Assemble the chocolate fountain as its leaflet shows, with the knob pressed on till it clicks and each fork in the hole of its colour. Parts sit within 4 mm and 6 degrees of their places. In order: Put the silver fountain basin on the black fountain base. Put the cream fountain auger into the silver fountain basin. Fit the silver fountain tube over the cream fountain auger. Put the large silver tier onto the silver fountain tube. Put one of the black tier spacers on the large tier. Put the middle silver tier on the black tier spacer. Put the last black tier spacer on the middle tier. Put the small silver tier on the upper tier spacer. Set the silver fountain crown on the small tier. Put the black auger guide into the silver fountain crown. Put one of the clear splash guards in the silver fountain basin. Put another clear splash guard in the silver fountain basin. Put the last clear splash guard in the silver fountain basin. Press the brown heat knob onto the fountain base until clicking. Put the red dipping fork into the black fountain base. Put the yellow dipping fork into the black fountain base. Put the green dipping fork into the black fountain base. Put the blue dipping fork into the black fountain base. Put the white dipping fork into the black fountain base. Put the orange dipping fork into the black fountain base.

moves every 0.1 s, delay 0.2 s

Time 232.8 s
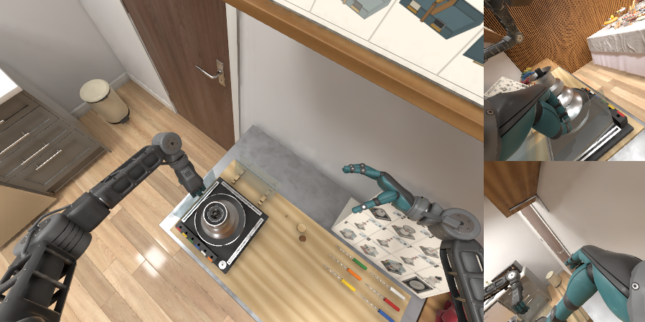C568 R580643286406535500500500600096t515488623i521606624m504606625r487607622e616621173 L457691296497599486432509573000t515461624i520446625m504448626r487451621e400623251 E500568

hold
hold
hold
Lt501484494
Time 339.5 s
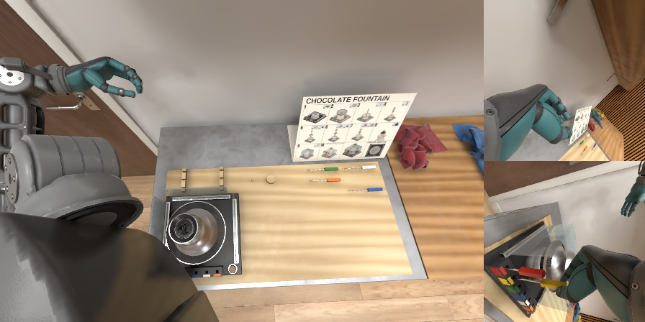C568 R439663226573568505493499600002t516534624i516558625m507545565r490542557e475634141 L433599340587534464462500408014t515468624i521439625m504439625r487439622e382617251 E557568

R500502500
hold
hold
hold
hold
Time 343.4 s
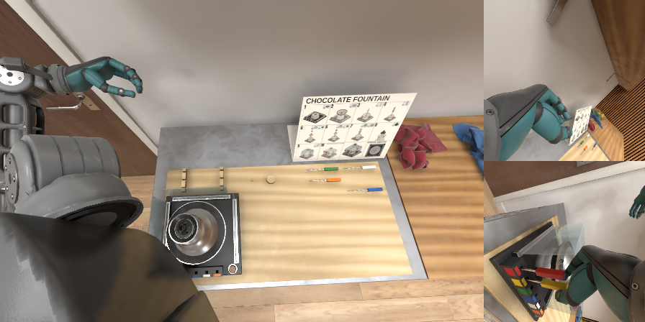C568 R439673225573568507491500600011t515528625i515566626m506543574r490540566e477635141 L433599340587534464462500408014t515468624i521439625m504439625r487439622e382617251 E557568

R504488499500501502500
R510489497500503504500
R521497495500507508500
R530505493500511512500
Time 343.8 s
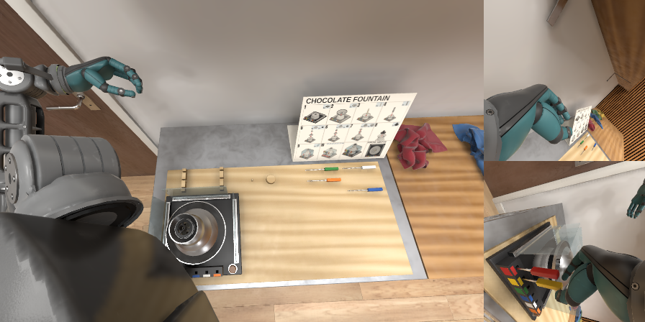C567 R440669225572569506492500600012t515528625i515566626m506544574r490540566e477635139 L433599340587534464462500408014t515468624i521439625m504439625r487439622e382617251 E557568

R534511490501512513500
R533512487501512513500
R529514480502513513500e526496479
R525516471502513513500e529493475
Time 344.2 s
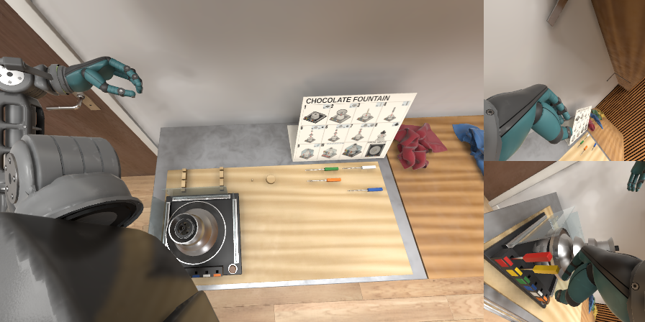C567 R450672221561579497505500600012t515528625i515566626m506544574r490540566e483635134 L433599340587534464462500408014t515468624i521439625m504439625r487439622e382617251 E557568

R521516461502512512500
R516513455503511511500
R513509456503509510500
R512507463503508508500
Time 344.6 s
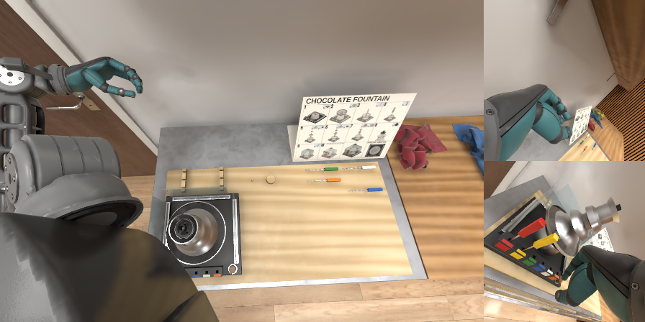C567 R461679209542590489524501597012t515528625i515566626m506544574r490540566e495631122 L433599340587534464462500408014t515468624i521439625m504439625r487439622e382617251 E557568

R508504474502506505500
R504502484501503502500
R502501493501501501500
hold
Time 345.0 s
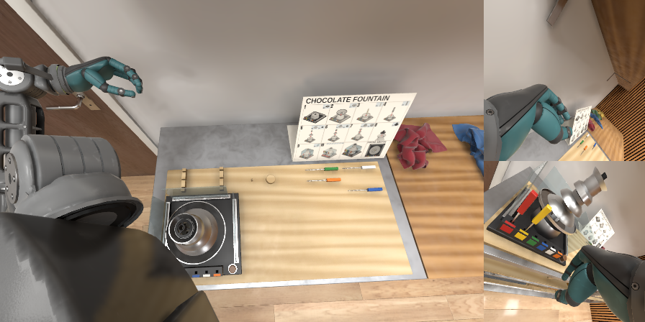C568 R465682192529595488536501593012t515528625i515566626m506544574r490540566e506623111 L433599340587534464462500408014t515468624i521439625m504439625r487439622e382617251 E557568

hold
hold
hold
B501499504
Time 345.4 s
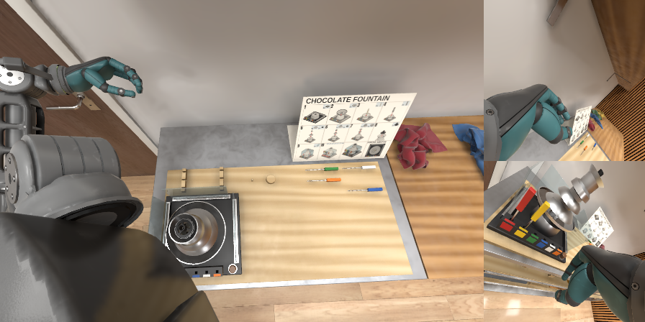C568 R466682191528595489536500593012t515528625i515566626m506544574r490540566e508621109 L433599340587534464462500408014t515468624i521439625m504439625r487439622e382617251 E557568

B503498511
B505498518
B507497526
B508495533
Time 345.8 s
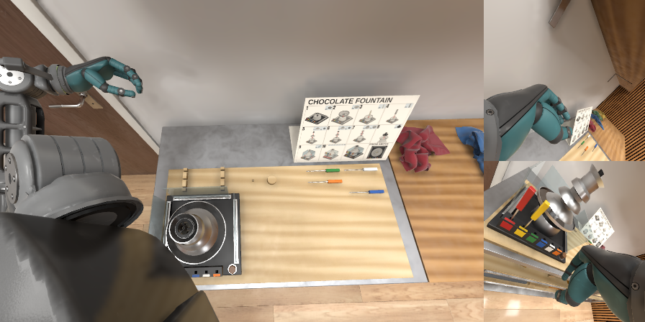C568 R466682191528595489536500593012t515528625i515566626m506544574r490540566e508621109 L432599340587534465462500407014t515468624i521439625m504439625r487439622e382617251 E557568

R500500499 B509493540
B511492547
B513491553
B515489558
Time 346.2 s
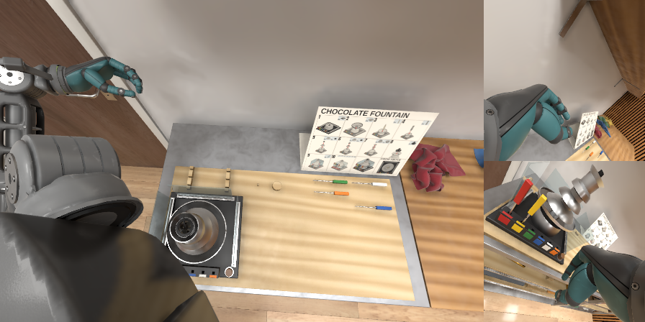C569 R468684188528595489534500594012t515528625i515566626m506544574r490540566e509624107 L432601337588534466464500407014t515468624i521439625m504439625r487439622e383620249 E557568

B516486564
B516484569
B516483572
B516481576
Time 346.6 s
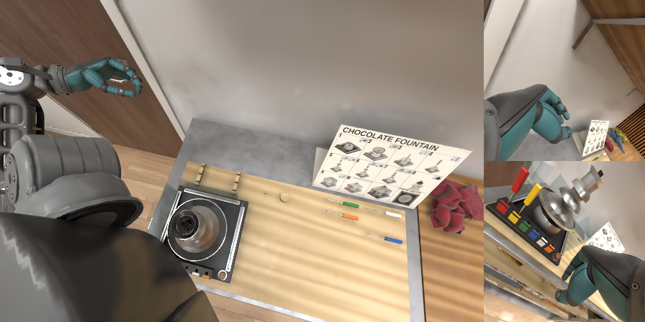C568 R470683189528595490533500594012t515528625i515566626m506544574r490540566e510623108 L432600337588534467465500406014t515468624i521439625m504439625r487439622e384619249 E557568

B516478579
B516476581
B515475582
B513474583
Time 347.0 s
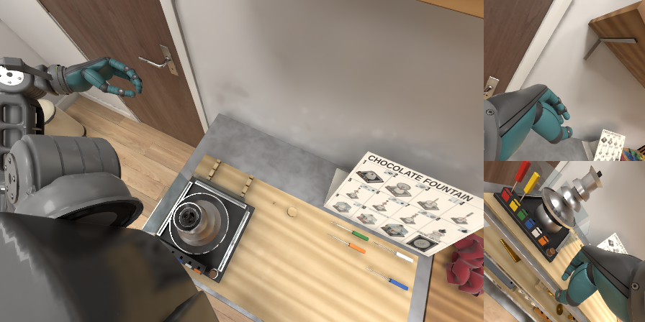C568 R469684190528595490533500594012t515528625i515566626m506544574r490540566e510623109 L431601338588534467465500406014t515468624i521439625m504439625r487439622e384619251 E557568

B511473583
B510473583
B508473581
B505473579
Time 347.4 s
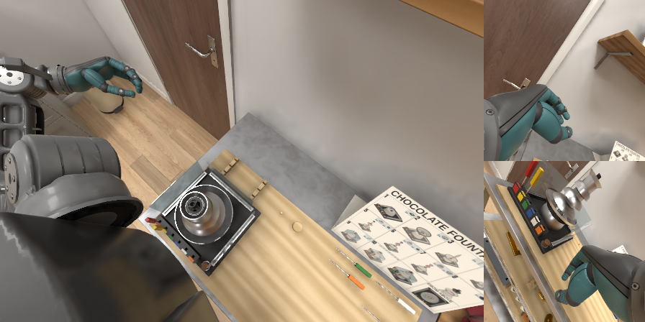C568 R468684189528595490533500594012t515528625i515566626m506544574r490540566e508624108 L431601337588534467465500406014t515468624i521439625m504439625r487439622e383620250 E557568

B504474576
B503476573
B501478569
B499479564
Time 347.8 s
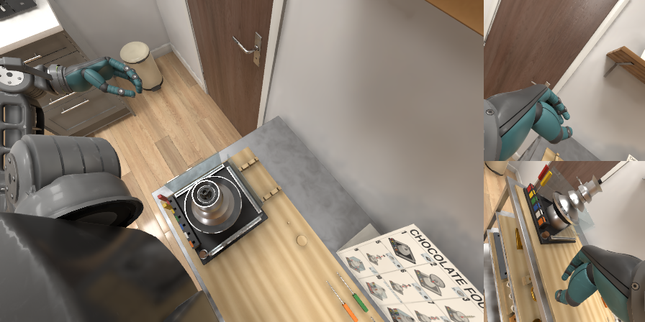C568 R469684189528595490533500594012t515528625i515566626m506544574r490540566e510623110 L431601338588534467465500406014t515468624i521439625m504439625r487439622e384619251 E557568

B498481559
B498484553
B498487547
B498489541
